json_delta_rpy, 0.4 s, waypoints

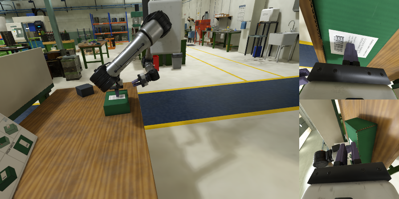R 234 -72 924, 94 17 -31, -30 -5 -95, 14. L 342 58 896, 0 0 -100, 98 18 0, 0. Base. Camera 77 1099 1332, 3 -90 -43, -100 -1 -6

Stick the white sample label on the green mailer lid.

{"right": {"position": {"x": -0.1, "y": 0.0, "z": -0.1}}, "left": {"position": {"x": -29.7, "y": -5.2, "z": -7.5}}}
